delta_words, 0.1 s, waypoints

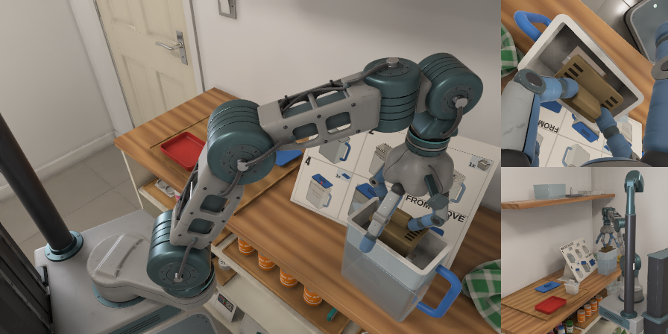R 252 509 444, 1 100 0, -63 0 78, 34, tips 0 -23 156, 105 0 153, 0 30 156, -104 0 152. Base. Camera 749, -3 65 76, 100 5 0

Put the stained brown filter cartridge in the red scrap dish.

R left 30 up 70 away 30 cw 1 close 14t500512495i499500500m500481492r506500503 B500500500
